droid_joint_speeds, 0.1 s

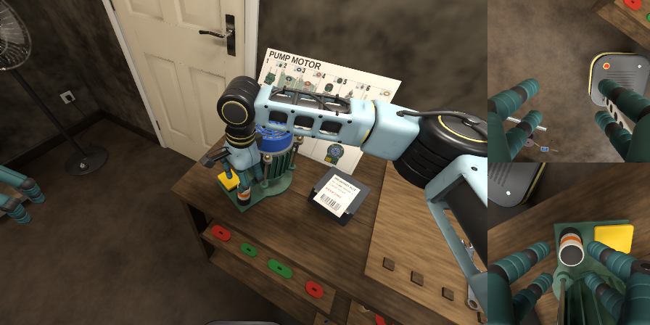R joints 89 14 -89 89 89 -91 40, 453 14 130, 1 0 -100, 82 57 1, 34, tips 18 -25 131, 19 25 131, -19 25 132, -19 -25 131. L joints 128 102 -101 128 -79 115 -60, 303 401 241, 0 0 -100, 0 -100 0, 56, tips 19 36 131, 19 -36 131, -19 -37 131, -19 36 131. Torso joints 621. Base. Head 1 49. Camera 131 3 558, 66 1 -75, 2 -100 0

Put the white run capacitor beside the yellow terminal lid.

[0.19, -0.12, 0.20, 0.10, 0.20, -0.23, 0.25, 0.69, 0.000, 0.000, 0.000, 0.000, 0.000, 0.000, 0.000, 0.000, 0.000, 0.000, 0.000, 0.000, 0.00, -0.01, 0.00, 0.00, 0.00, 0.00, 0.00, 0.50, 0.000, 0.000, 0.000, 0.000, 0.000, 0.000, 0.000, 0.000, 0.000, 0.000, 0.000, 0.000, 0.000, 0.000, 0.000, 0.00, 0.00, 0.00]
